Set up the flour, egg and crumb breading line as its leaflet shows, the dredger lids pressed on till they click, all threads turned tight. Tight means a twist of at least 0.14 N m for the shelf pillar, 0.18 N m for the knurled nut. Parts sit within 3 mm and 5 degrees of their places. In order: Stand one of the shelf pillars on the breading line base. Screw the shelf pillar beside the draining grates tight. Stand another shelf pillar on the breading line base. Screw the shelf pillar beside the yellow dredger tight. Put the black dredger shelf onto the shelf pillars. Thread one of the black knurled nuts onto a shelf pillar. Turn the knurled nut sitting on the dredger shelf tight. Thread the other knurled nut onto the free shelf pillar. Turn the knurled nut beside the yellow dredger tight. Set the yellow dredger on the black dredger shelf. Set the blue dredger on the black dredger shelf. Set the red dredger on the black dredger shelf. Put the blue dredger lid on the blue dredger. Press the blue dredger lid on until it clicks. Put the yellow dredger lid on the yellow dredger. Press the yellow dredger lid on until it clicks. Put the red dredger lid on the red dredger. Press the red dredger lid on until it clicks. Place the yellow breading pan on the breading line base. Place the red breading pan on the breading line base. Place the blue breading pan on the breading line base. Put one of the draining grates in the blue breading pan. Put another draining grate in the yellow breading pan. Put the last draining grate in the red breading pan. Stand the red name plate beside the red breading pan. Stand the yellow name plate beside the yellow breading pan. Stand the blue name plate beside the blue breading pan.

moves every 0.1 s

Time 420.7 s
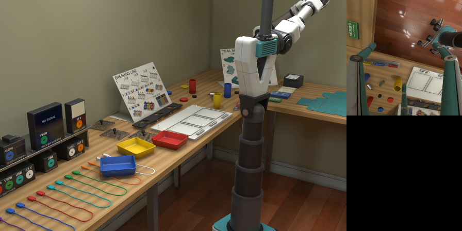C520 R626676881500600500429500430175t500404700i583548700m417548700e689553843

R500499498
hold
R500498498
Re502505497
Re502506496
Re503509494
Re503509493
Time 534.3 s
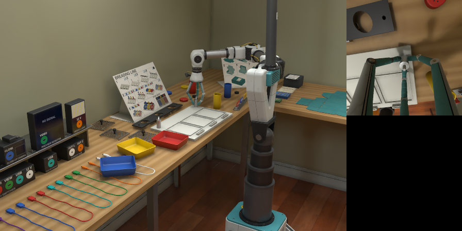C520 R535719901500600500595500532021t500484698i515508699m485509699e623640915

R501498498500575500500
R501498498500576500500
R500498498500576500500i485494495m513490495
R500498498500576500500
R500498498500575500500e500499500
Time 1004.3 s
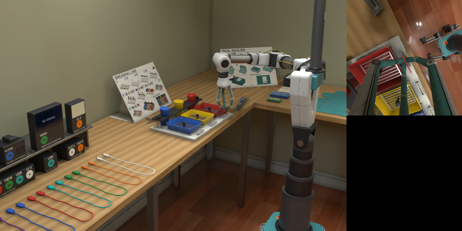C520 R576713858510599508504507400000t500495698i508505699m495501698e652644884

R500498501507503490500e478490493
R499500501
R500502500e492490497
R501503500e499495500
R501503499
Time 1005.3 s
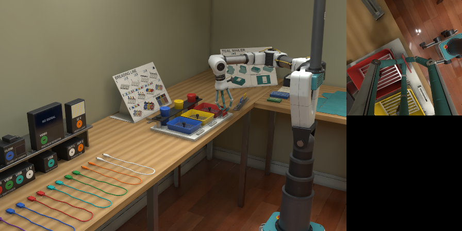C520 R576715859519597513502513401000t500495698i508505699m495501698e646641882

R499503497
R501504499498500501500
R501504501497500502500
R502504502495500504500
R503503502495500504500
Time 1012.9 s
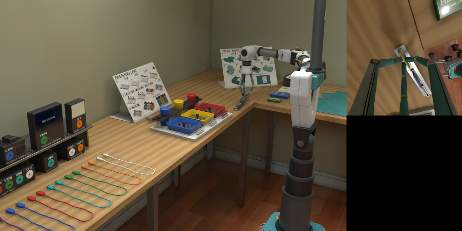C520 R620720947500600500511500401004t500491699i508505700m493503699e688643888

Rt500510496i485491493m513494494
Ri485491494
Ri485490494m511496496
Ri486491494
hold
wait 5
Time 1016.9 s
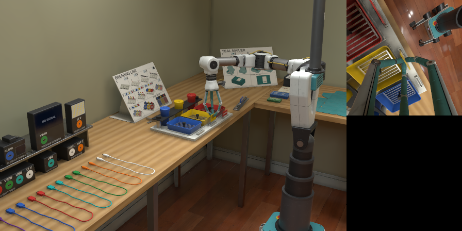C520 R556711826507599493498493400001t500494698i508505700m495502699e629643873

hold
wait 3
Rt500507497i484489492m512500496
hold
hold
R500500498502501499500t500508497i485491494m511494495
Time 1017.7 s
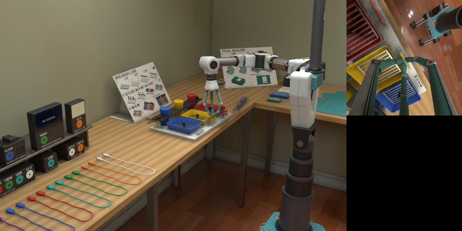C520 R556711826507599493498493400001t500494698i508505700m495502698e629643873

R500502497506501498500
R500504496509501497500
R500505496508501497500
R500505497
R501505499
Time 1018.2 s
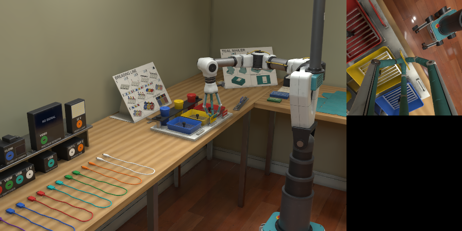C520 R556713826511599502496502400001t500494698i507505700m495501698e625642870

R501504499501500500500
R501504499m512496495
R500503498
R499502497
R498501496
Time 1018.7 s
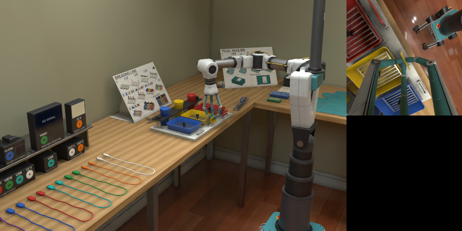C520 R556715826511599502496503400001t500494698i507505700m495501698e625643870

R499501496
R500502497i486490493m512496495
R501503499498500501500
R502504501497500502500
R502504502495500503500
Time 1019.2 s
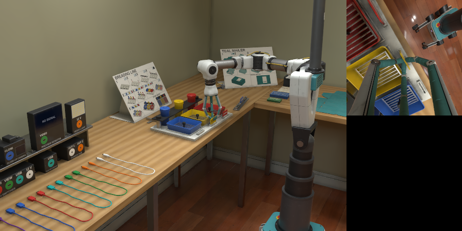C520 R556716826509600500496500400001t500494698i507505700m495501698e625644870

R503504503495500504500
R502503502496500503500
hold
hold
hold
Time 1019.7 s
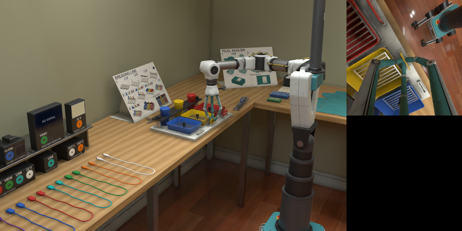C520 R556718826506600496496496400001t500494698i507505699m495501698e629646873

hold
hold
R501500499i486489493m512497495
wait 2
Rt500504499i493495497m506499498
Rt500499500i500500501m500500501
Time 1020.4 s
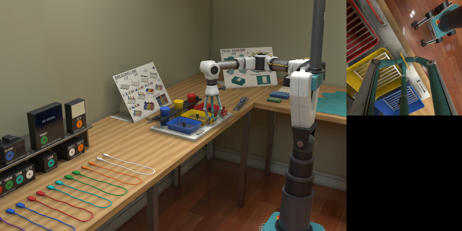C520 R556718826506600496496496400001t500494698i508505700m495502698e629646873

Ri501500500m499500500
Rt500498500i501501500m499501500
Rt500498500i501501499m498501499
Rt500497500i502501500m498502500
R500499498t500493500i505503499m493505500
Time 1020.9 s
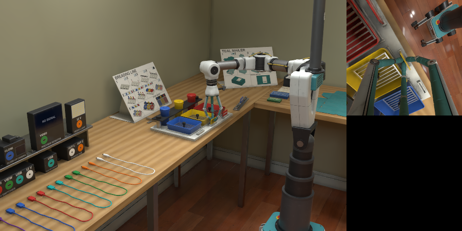C520 R556718826506600496496496400007t500490698i510506700m493503698e629646873

Rt500494501m493505501
Ri503501500
Rt500498501m498502501
hold
hold
R501484499
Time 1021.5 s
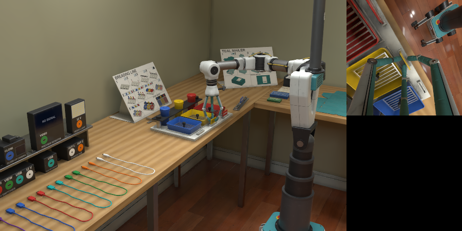C520 R556718826506600496496496400021t500483700i515508700m486508700e629646873

R503470503
R512462519500499501500
R522467538500498501500
R533480557500498501500e549488526
R539491568501497501500
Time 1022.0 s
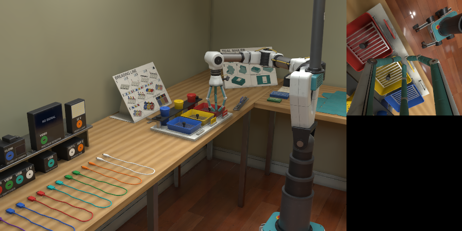C520 R563706840505600496498496400021t500483700i515508700m486508700e638641878

R542498572501497501500
R543501573501496501500
R542502573501497501500
R542502573502497501500
R542501573502497501500
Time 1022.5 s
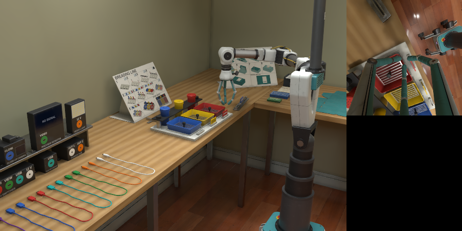C520 R579707868503600497502497400021t500483700i515508700m486508700e664640887

R542501573502496501500
R542501573
R542501573502497501500e543497502
R542501573502497501500e538496500
R542501573502496501500
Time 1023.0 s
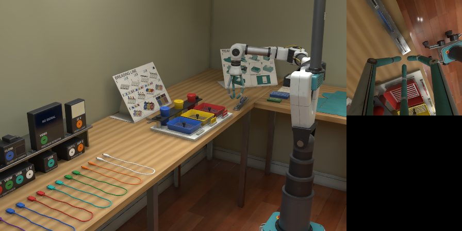C520 R598708903502600499508498400021t500483700i515508700m486508700e683639889

R540501569501497501500
R537501562501497501500
R529500549
R521499535502498501500
R512499519
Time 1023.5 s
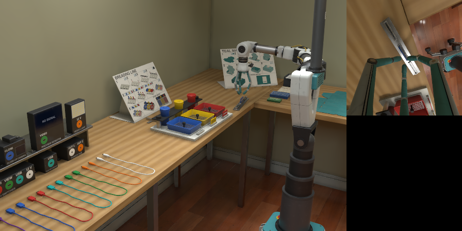C520 R610709926500600499512499401021t500483700i515508700m486508700e691639888

hold
hold
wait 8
R500498498
hold
hold
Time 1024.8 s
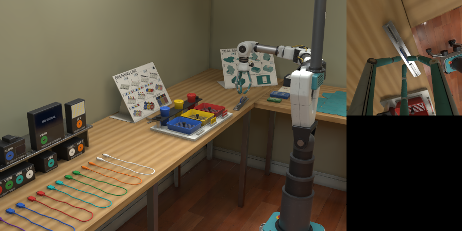C520 R611709927500600500512500401021t500483700i515508700m486508700e692639888

R500510499
R500522499
R501530499
R501528499
R501518498
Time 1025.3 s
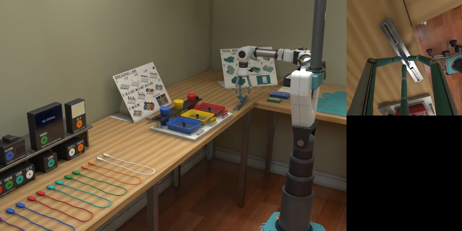C520 R611718927500600500512500401021t500483700i515508700m486508700e692642888

hold
hold
Rt500503500i497499500m503499500
Rt500505500i495498500m504497500
Rt500505500i495497500m504497500
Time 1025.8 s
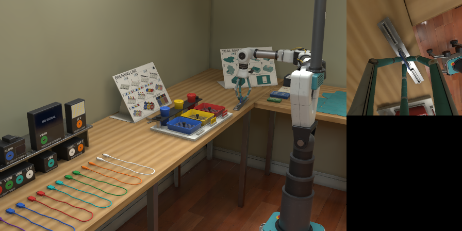C520 R611720927500600500512500401013t500487700i511507700m489506700e692642888

Rt500505500i495497500m504497500
Rt500505500i495497500m505498500
Rt500505500i495497500m505498500
Rt500500499i500500499m505498500
Rt500499500m505497500
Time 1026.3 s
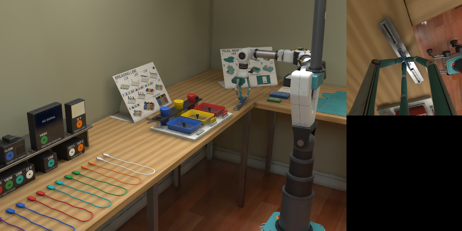C520 R611720927500600500512500401005t500492700i509505701m493504700e692642888

Rt500505498i492495497m505498498
Rt500510497i486492495m509495495
Rt500513496i482490494m513493493
hold
Ri484490493m513494494
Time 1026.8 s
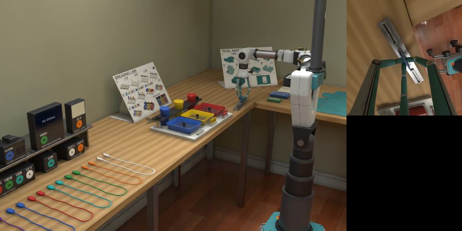C520 R611720927500600500512500401000t500494699i508505700m495502699e692642888

Rt500510496
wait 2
R500485498
R500472494500501500500
R498465477
R496469456499501499500
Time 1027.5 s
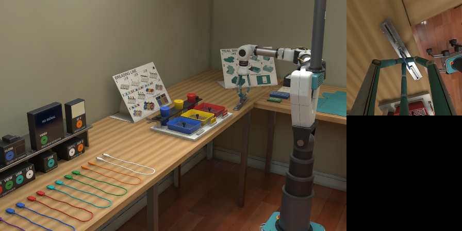C520 R611714925500600500511500401000t500494699i508505700m495502699e693641888

R493479436499501499500
R492489425499502499500e508496499
R492497420499502499500
R493499418498502499500
R492500418498502499500
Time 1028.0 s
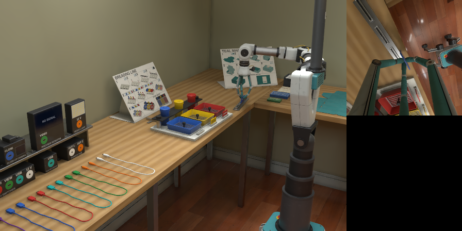C520 R608709896501600500509500400000t500494699i508505700m495502699e696639888

R490501418498502498500
R486500419498502498500
R482500420498502498500e468502503
R476500422498502499500i484489492m514495494e459501502
R472500424498502499500
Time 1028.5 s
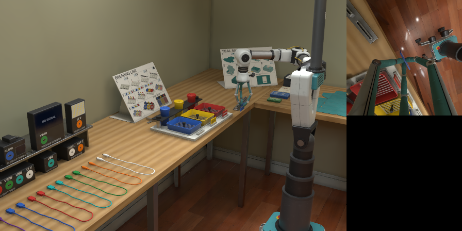C520 R602709863503600498506498400000t500494699i508505700m495502699e685640889

R465500426498502499500
R460501429498502499500
R454501432498502499500
R450500436498502499500e427503483
R445500440499502499500
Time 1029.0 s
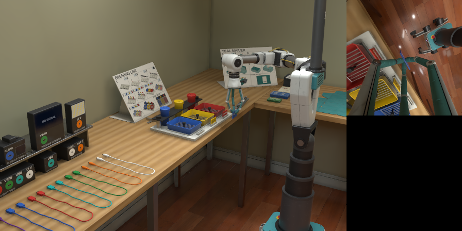C520 R587710836505600496503496400000t500495699i508505700m495502699e655642885

R441500445499502499500
R438500448499502499500
R436500450499502500500
R435500451499502500500
R435500453499502500500
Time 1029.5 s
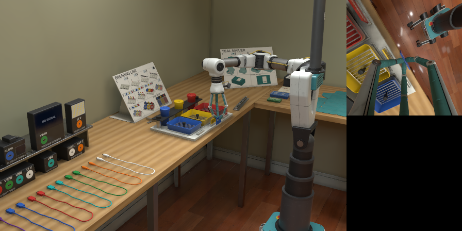C520 R559711812507600494500494400000t500495699i508505700m495502699e624643869

R439500456499502500500t500509497i484488492m514496494
R446500461499502500500
R458500469
R470499477
R483499487
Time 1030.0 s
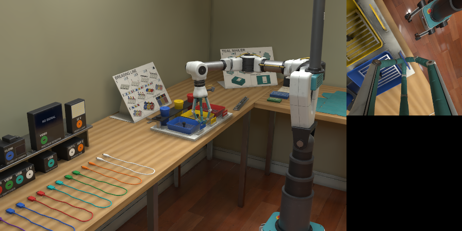C520 R539711797509599493497493400000t500494699i508505700m495502699e606643851

hold
hold
hold
hold
hold
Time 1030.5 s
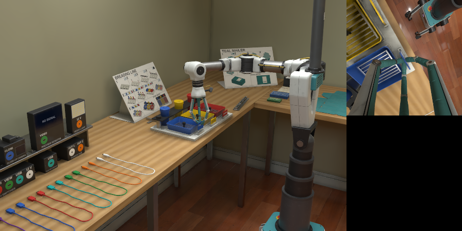C520 R536711795508599493498493400000t500494699i508505700m495502699e605643850

hold
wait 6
R500501498503500499500
R500503497508500497500
R499505495510500496500
R500505496508500497500
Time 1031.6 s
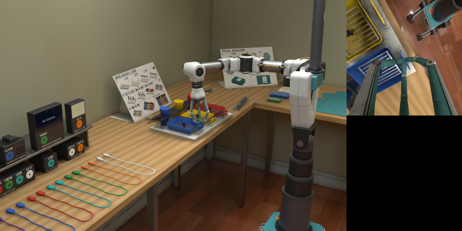C520 R536712795509600497497497400000t500494699i508505700m495502699e602641846

R500505497
R501504499
R501504499t500509497i484488492m515497494
R500504499
R500504498
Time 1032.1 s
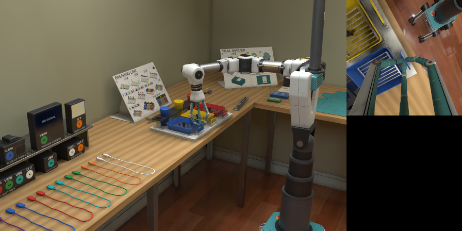C520 R536714795511599502497502400000t500494699i508504700m496502699e601642844

R499502497t500510496i484491493m512493494
R499501496
R499502496
R500503498
R501504500498500501500
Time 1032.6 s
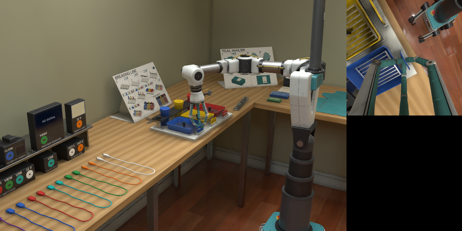C520 R535715794511599502497502400000t500494699i507505700m495502699e600642844

R502504501497500503500
R503504502495500504500
R503503503495500504500
R502502501
Ri485489493
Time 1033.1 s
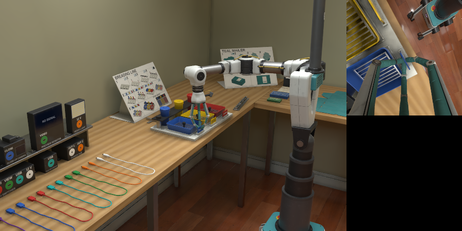C520 R536717795508600497497497400000t500494699i507505700m495502699e604645849

hold
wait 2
Rt500508497i487491494m511495495
Rt500504499i494496498m505498498
Rt500499500i501500500m499500500
Rt500499500i501500500m499501500
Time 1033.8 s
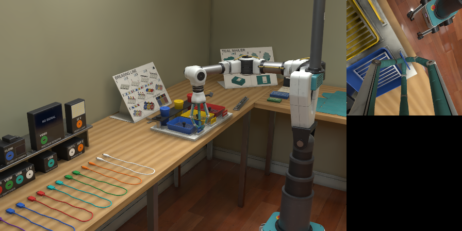C520 R536718795507600496497496400002t500494699i509505700m494502699e604645849

Rt500498500i501501500m499501500
Rt500498500i501501500m498501500
Rt500495500i503502500m496503500
Rt500492500i506503499m492505500
Ri504502499
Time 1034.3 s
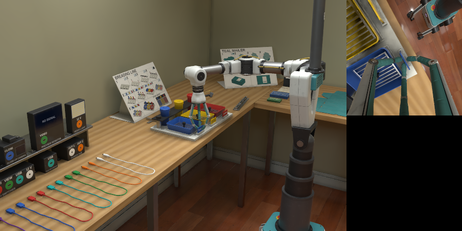C520 R536718795507600496497496400017t500486699i514508700m488506699e604645849

hold
Rm499501500
hold
hold
hold
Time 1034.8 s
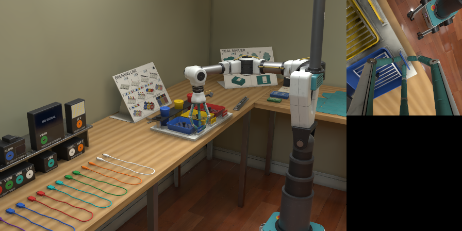C520 R536718795507600496497496400021t500484699i515509699m485508699e604645849

hold
hold
R501487499
R501473499t500496500i503501500m497502500
R504454496t500491500i508504500m492505500
R508443494t500486500i512507500m488508500
